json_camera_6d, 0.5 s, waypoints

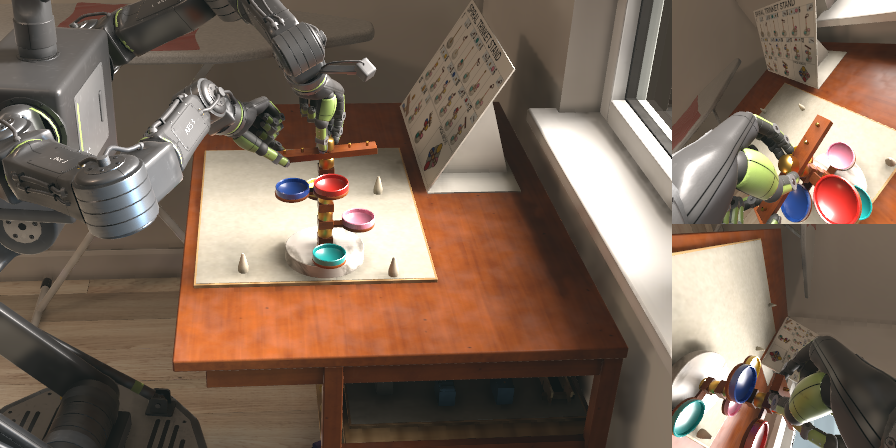R -90 -116 1723, 72 54 44, -14 -51 85, 9, tips 17 30 124, 17 63 125, 7 45 62, -11 43 56, -22 42 51. L -15 -141 1722, -2 86 51, -29 48 -83, 22, tips 15 -27 124, 24 -65 125, 7 -64 125, -10 -40 66, -21 -39 60. Base. Camera 982, 2 -86 -50
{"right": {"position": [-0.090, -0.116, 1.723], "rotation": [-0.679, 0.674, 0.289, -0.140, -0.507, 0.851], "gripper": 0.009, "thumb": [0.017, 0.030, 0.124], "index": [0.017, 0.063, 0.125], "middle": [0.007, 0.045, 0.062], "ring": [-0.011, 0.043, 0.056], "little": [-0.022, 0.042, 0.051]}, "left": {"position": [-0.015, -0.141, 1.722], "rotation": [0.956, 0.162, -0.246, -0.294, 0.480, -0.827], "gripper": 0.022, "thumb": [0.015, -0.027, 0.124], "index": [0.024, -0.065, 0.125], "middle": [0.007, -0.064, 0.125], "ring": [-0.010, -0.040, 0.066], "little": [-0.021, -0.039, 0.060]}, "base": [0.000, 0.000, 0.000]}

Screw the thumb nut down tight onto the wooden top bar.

{"right": {"position": [-0.091, -0.117, 1.722], "rotation": [-0.678, 0.675, 0.291, -0.140, -0.507, 0.851], "gripper": 0.000, "thumb": [0.018, 0.052, 0.116], "index": [0.019, 0.042, 0.117], "middle": [0.007, 0.045, 0.062], "ring": [-0.011, 0.043, 0.055], "little": [-0.022, 0.042, 0.051]}, "left": {"position": [-0.016, -0.141, 1.721], "rotation": [0.917, 0.220, -0.332, -0.398, 0.458, -0.795], "gripper": 0.003, "thumb": [0.017, -0.048, 0.118], "index": [0.023, -0.058, 0.122], "middle": [0.005, -0.058, 0.121], "ring": [-0.010, -0.040, 0.063], "little": [-0.021, -0.039, 0.057]}, "base": [0.000, 0.000, 0.000]}
